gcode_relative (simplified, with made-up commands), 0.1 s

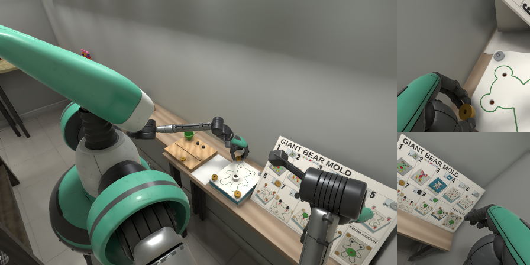R 338 -400 369, 0 0 -100, 100 0 0, 96, tips 15 -12 123, 21 106 124, 4 106 125, -13 107 122, -28 104 102. L 556 78 67, -1 1 -100, -92 39 1, 20, tips 16 -30 124, 23 -65 125, 6 -66 125, -10 -40 60, -21 -40 54. Base. Camera -12 -479 810, 42 68 -60, 83 -55 -3

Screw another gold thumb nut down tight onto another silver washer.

T2 G91 G1 X0.4 Y0.3 Z0.1 A0.0 B-0.1 C-10.9 S5.2
T2 M100 (ring) 0.1 -0.5 -1.5
